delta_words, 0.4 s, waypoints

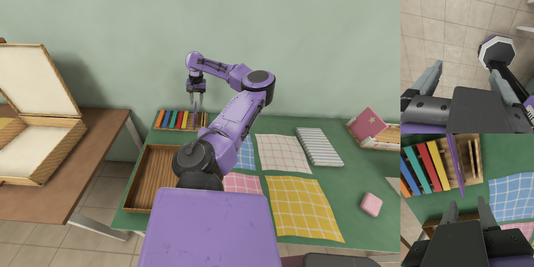R -19 482 667, 0 100 -1, 100 0 -7, 40. L -252 337 -533, 0 100 0, 7 0 100, 94. Base. Head -86 48. Camera 689, 0 74 67, 100 0 0

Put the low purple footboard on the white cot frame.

R left 13 down 87 away 41 tipaway 0 L right 1 B500500500
